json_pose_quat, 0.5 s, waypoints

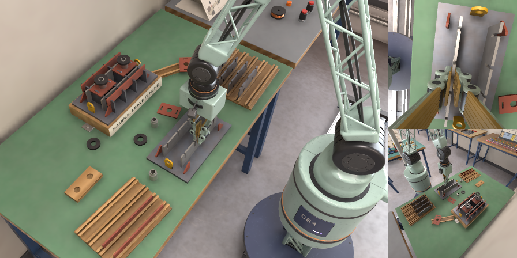R 164 -457 884, 0 -1 -100, -1 -100 1, 4. Base. Camera 878 -60 2001, -52 -31 -80, -54 84 3
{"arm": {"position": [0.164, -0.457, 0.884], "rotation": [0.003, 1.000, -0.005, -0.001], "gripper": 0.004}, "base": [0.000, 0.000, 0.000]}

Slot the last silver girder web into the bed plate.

{"arm": {"gripper": 0.019}}
